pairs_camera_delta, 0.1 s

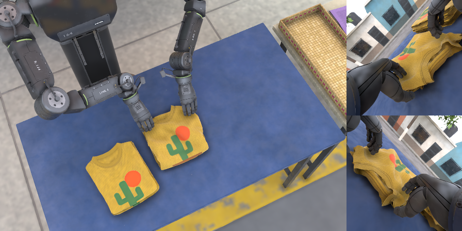R -105 26 1608, 13 54 83, 56 65 -51, 43, tips 12 12 104, 17 67 105, 3 68 105, -11 68 102, -24 69 92. L 47 -31 1631, 7 57 82, -18 -80 57, 44, tips 12 -11 104, 17 -67 105, 3 -68 105, -11 -68 102, -23 -70 92. Base. Camera 2268, -4 -44 -90

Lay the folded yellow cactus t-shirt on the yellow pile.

R: position x=+0 y=+5 z=+10 rotation rx=-0.5 ry=+0.5 rz=-0.2 grip=+1 thumb thumb_x=+0 thumb_y=+0 thumb_z=+0 index index_x=+0 index_y=+0 index_z=+0 middle middle_x=+0 middle_y=+0 middle_z=+0 ring ring_x=+0 ring_y=+0 ring_z=+0 little little_x=+0 little_y=+0 little_z=+0 | L: position x=-1 y=+6 z=+8 grip=+1 thumb thumb_x=+0 thumb_y=+0 thumb_z=+0 index index_x=+0 index_y=+0 index_z=+0 middle middle_x=+0 middle_y=+0 middle_z=+0 ring ring_x=+0 ring_y=+0 ring_z=+0 little little_x=+0 little_y=+0 little_z=+0 | base forward=+0 left=+0 turn_left=+0.0
